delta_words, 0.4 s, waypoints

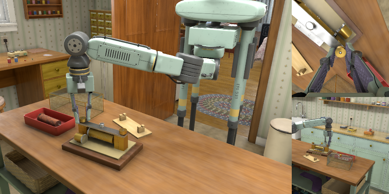R -207 384 796, 0 100 0, -96 0 -27, 23. Base. Camera 1331, 1 36 93, 100 -2 0

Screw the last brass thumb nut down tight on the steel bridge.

R left 1 near 1 cw 52 close 3
